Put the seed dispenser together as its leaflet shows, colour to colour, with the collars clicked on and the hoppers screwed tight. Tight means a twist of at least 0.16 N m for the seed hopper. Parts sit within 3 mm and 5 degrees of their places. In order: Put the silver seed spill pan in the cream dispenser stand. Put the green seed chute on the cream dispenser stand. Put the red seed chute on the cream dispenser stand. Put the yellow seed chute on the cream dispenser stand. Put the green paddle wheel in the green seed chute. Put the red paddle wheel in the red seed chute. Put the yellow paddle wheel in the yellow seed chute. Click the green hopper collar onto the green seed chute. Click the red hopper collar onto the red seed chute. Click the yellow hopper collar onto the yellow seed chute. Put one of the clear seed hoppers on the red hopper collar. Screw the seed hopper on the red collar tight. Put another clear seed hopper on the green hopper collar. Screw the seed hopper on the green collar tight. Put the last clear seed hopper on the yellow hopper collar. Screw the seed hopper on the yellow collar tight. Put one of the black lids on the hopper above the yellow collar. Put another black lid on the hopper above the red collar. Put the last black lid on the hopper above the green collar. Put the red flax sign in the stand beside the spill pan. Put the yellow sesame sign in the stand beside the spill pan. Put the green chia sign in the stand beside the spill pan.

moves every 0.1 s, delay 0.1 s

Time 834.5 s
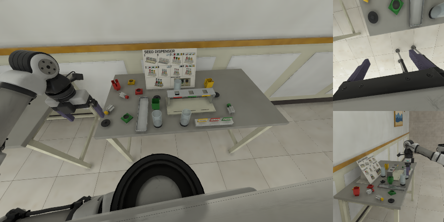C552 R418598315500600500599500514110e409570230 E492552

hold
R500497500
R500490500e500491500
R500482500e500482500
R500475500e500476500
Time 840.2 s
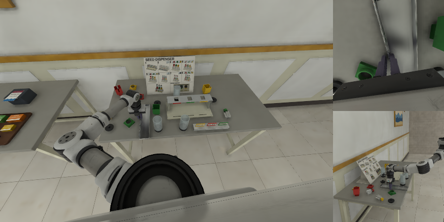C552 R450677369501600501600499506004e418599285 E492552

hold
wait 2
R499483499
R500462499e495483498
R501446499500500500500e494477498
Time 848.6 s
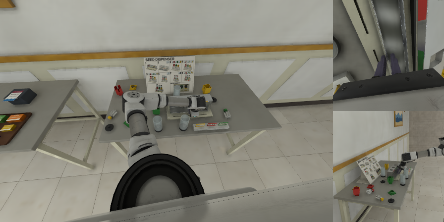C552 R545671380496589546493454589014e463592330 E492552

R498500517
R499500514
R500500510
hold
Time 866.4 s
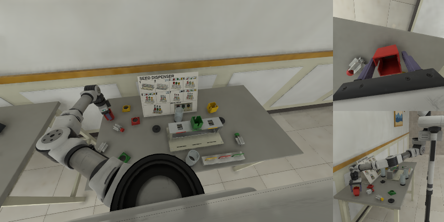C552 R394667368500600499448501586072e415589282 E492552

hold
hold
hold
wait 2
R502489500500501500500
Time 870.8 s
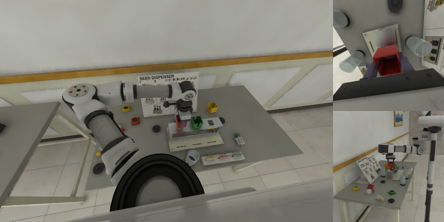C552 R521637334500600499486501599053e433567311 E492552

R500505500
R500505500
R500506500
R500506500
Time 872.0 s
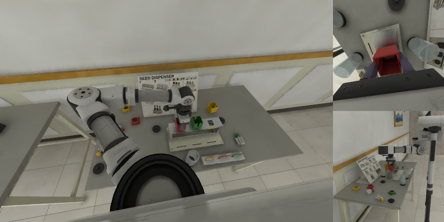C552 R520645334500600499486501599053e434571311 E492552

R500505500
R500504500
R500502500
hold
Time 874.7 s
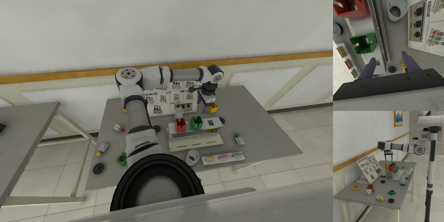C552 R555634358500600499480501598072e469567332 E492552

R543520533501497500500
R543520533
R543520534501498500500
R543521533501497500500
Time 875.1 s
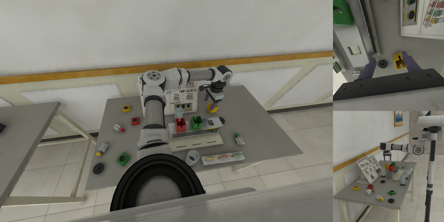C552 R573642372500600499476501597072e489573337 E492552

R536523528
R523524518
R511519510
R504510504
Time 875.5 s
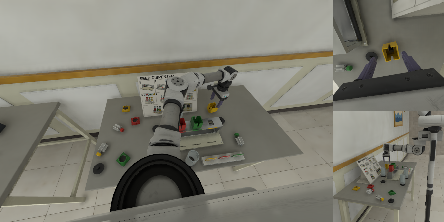C552 R587650382500600499473501596072e510580337 E492552

hold
R500501501
hold
hold
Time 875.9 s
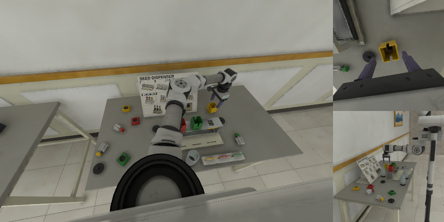C552 R588653384500600499473501596072e512581336 E492552

R500513501500499500500
R500525502
R499533502501499500500
R500530501
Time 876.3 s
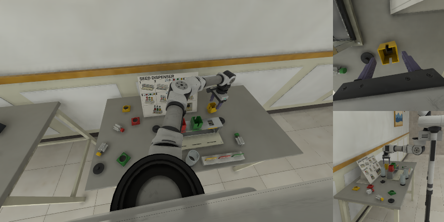C552 R588658384500600499472501596072e513584336 E492552

R500521500
R500511500500500500500
R500504500
hold
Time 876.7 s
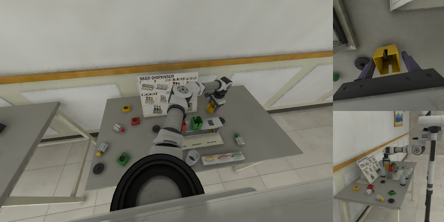C552 R588667384500600500472500596072e514589335 E492552

hold
R500500500500500500472
hold
hold
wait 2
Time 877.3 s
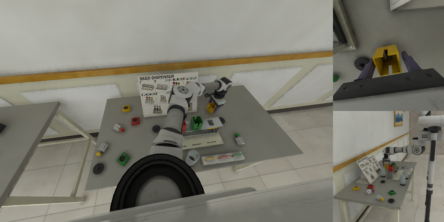C552 R588667384500600500472500596069e514589335 E492552

hold
hold
hold
R499482498500508500500
R498465496500517500500
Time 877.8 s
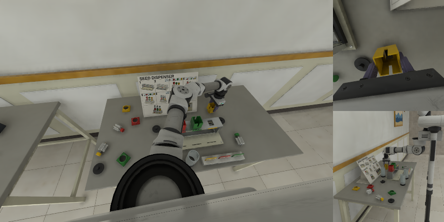C552 R588667384500600500472500596052e514589335 E492552

R497455491500525500500
R494458486499529500500
R492460482499531500500
R488463478499532500500
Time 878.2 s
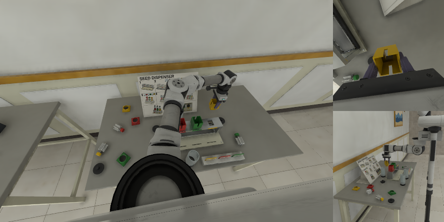C552 R587652381500600500503500600052e508580337 E492552

R486466474500532500500
R484470472500532500500
R483474469499532500500e471488499
R481478466499532500500e470491498
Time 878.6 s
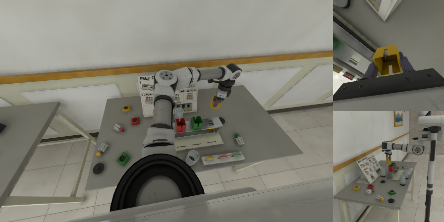C552 R581638371501600501547499588052e497572337 E492552

R482482464499532500500
R483486462499532501500
R485492459499532501500
R488499459500531500500
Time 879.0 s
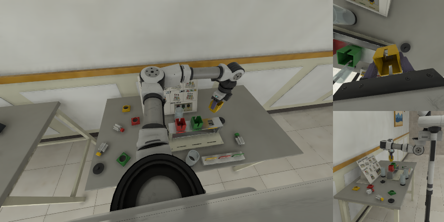C552 R574630356500600500581500559052e485568336 E492552

R492513465499530500500
R496525474499527500500
R499521486499517500500
R499509495
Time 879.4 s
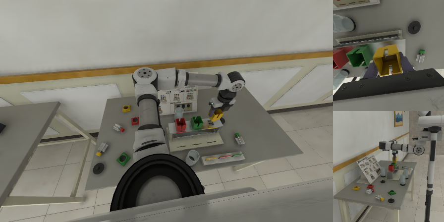C552 R570634342500600500598500520052e480570336 E492552

hold
hold
hold
R500502500501500500500
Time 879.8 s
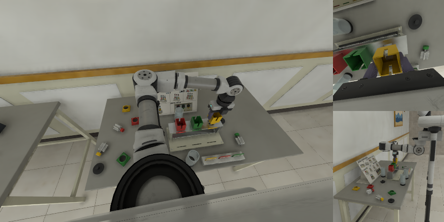C552 R570636341500600499599500514052e479571336 E492552

R500505500
R500506500501500500500
R500506500
R500505500
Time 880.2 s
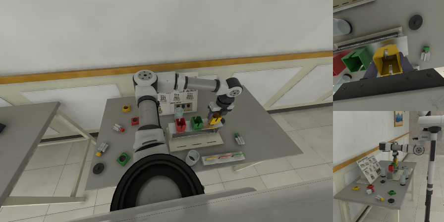C552 R570638341500600500599500514052e479571336 E492552

R500505500
R500506500
R500506500
R500505500
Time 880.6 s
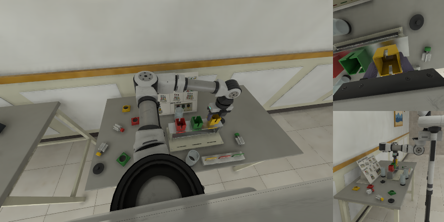C552 R570641341500600501599500514052e479572336 E492552

R500505500
R500506500
R500506500
R500505500
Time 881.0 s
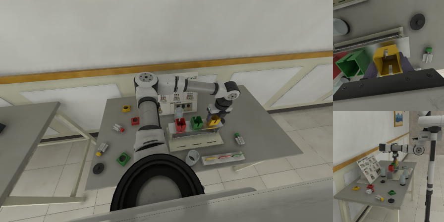C552 R570643341500600500599500514052e480574336 E492552

R500505500
R500505500
R500505500
R500505500
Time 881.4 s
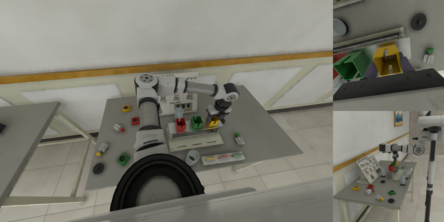C552 R570645341500600501599500514052e480575336 E492552

R500505500
R500504500
hold
hold
R500500500
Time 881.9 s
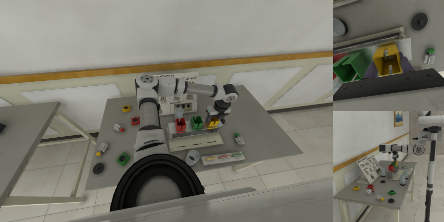C552 R570646341500600500599500514052e480576336 E492552

hold
hold
hold
R500500500500500500514
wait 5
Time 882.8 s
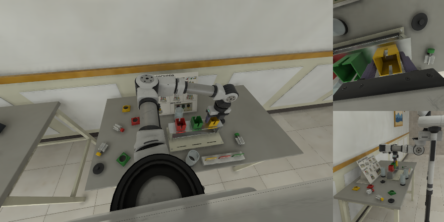C552 R570646341500600500599500514066e480575336 E492552

R500497500
R500490500
R500480499
R500467499
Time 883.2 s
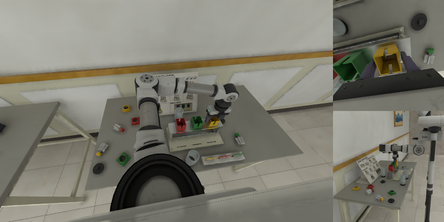C552 R570645341500600500599500514066e480575336 E492552

R503457500500500500480
R509453499
R520464496
R534489493500501500500
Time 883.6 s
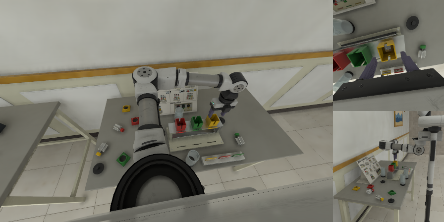C552 R571629341500600501599500514066e481566335 E492552

R544514492500502500500
R546529492500503500500
R544534492500503500500
R542536492500503500500
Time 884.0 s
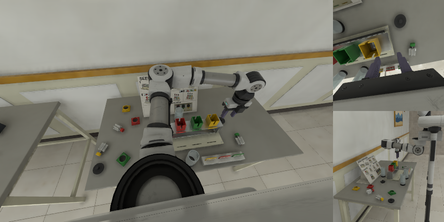C552 R587631338500600500599500512046e496567337 E492552

R541537492500503500500
R541538493500503499500
R540538493
R540539493500502499500
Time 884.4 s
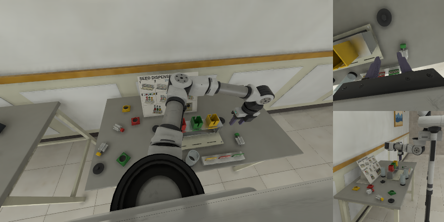C552 R604645334500600500600501508046e514576336 E492552

R534537493
R523532496
R511523499
R504512500
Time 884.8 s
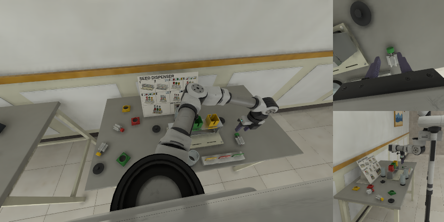C552 R618660332500600499600500506046e528584332 E492552

hold
hold
R499511499501501500500
R499523498
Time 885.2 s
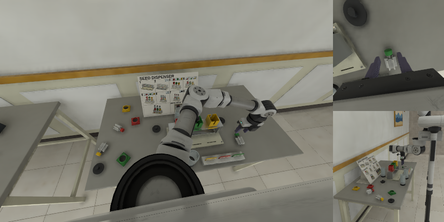C552 R619663332500600500600500506046e530586331 E492552

R500531498
R500529499
R500521500
R499512500
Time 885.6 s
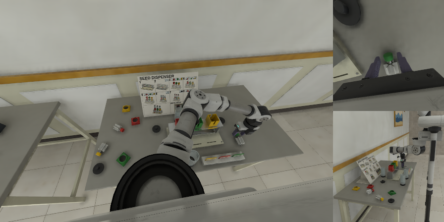C552 R619673331500600500600500505046e531591330 E492552

hold
hold
hold
R500500500500500500471
hold
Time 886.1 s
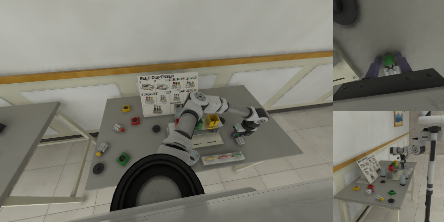C552 R618676331500600500600500505046e531593329 E492552

hold
hold
hold
hold
hold
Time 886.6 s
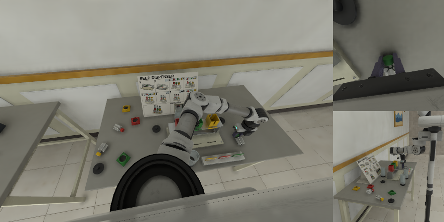C552 R618677331500600500600500505025e531593329 E492552

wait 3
R500490500500496500500
R499479500500490500500
R494470499500479500500
R489467498500470500500
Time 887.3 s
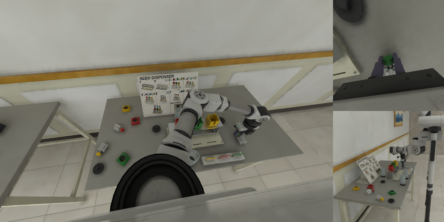C552 R618671331500600501599500515025e530591330 E492552

R485467497500465500500e482487508
R482467497500464500500
R479469497500464500500
R477470497499464500500
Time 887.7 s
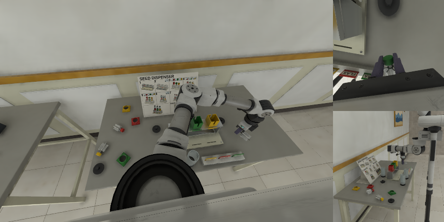C552 R612658330501600501580499560025e523585333 E492552

R476472496499464501500
R475473497499464501500
R474474497500465500500
R473475498500464500500
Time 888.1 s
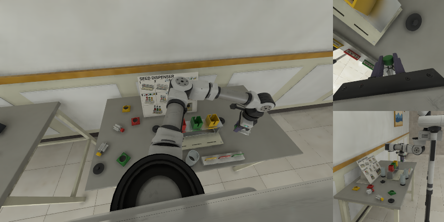C552 R601647329500600500541500591025e513579336 E492552

R471476498500464500500
R470477498500464500500
R469479498499464500500
R468481499499464501500
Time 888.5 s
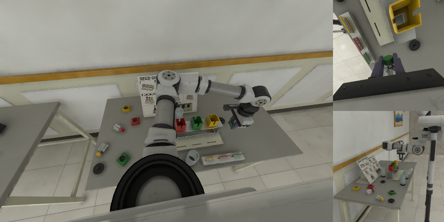C552 R590637328500600501491499600025e501573337 E492552

R468482500499464501500
R467484500500465501500
R466486499500465500500
R465487500500464500500
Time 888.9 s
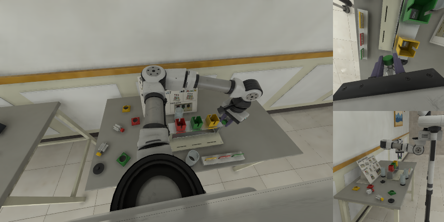C552 R576630328499600500444500583025e488567337 E492552

R464489500500464500500
R464491500500464500500
R464494499500464500500
R463497498499464501500
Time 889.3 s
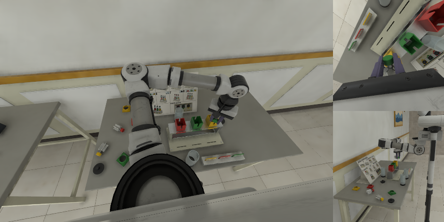C552 R561626327500600500410500544025e472562333 E492552

R465504498499464501500e465497486
R469511498500466500500e471503487
R480517499500474500500
R491517500500484500500
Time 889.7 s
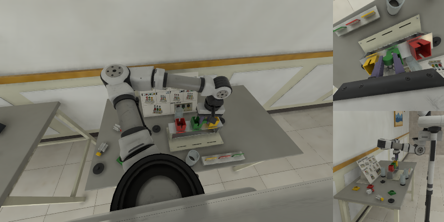C552 R548628327500600499400500496025e458561327 E492552

R498512500500492500500
hold
R500500500
hold
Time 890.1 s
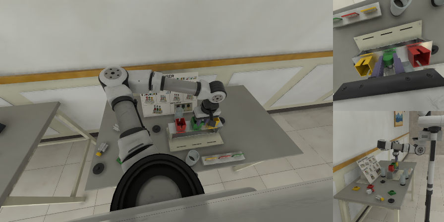C552 R547632327500600499401500486025e456563326 E492552

R501500500
R501505500500501500500
R500510500501502500500
R500512500
R501511500
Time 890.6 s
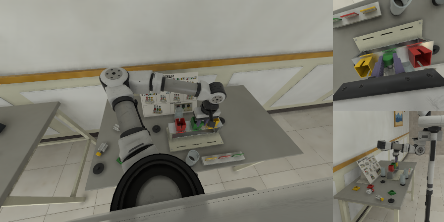C552 R547634327500600500401500487025e457563327 E492552

R501507500
hold
hold
hold
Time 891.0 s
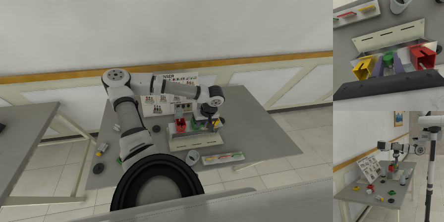C552 R547637327500600500401500488025e457565327 E492552

R500506500
R500512500
R500515500
R500515500
R500515500
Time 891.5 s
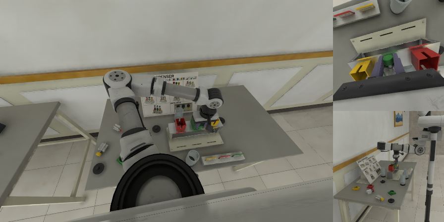C552 R547641327500600500401500488025e457567328 E492552

R500515500
R500512500
R500509500
R500505500
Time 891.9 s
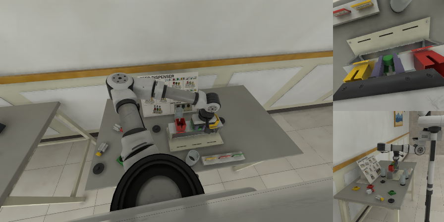C552 R547647327500600500401500488025e458570328 E492552

R500503500
hold
hold
R500501500500500500513
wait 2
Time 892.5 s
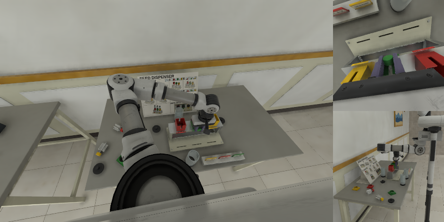C552 R547648327500600501401500488025e458570328 E492552

hold
hold
hold
R500498500
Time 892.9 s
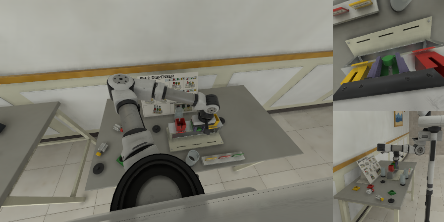C552 R547648327500600500401500488038e458570328 E492552

R500491500
R500482500
R500469500
R499459500500500500508
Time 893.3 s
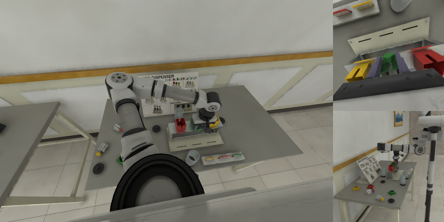C552 R547643327500600500401500488038e458569328 E492552

R494453501
R487454502499499500500
R471469505499495500500
R456488507500491501500e459498473
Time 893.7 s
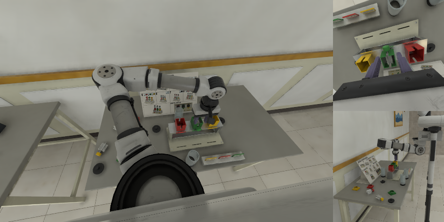C552 R543625327501600500401501487046e454559324 E492552

R447504508500489501500e452505467
R446512507500488500500e456508464
R447516506500487500500
R448518505500487500500
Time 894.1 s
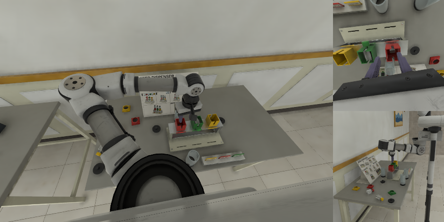C552 R522627330500600500404500471046e436560312 E492552

R448518505499488500500
R448519505499488501500
R448519505500487501500
R448518504500487501500
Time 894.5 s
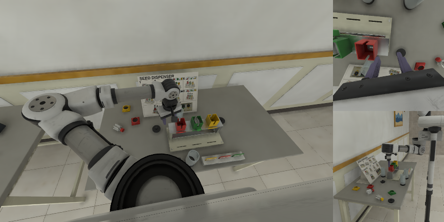C552 R501634332500600499411500454046e421563295 E492552

R448517504500487500500
R448517504500488500500
R448517504500488500500e484510460
R447516504500487501500e487510463
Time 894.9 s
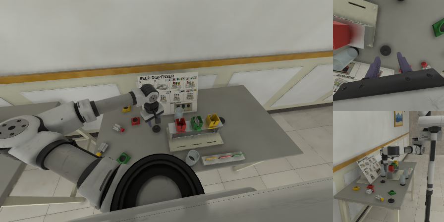C552 R479641334501600500421500439046e413566278 E492552

R447515504500487501500
R447514504500488501500
R447514504500488500500
R447514504500487500500
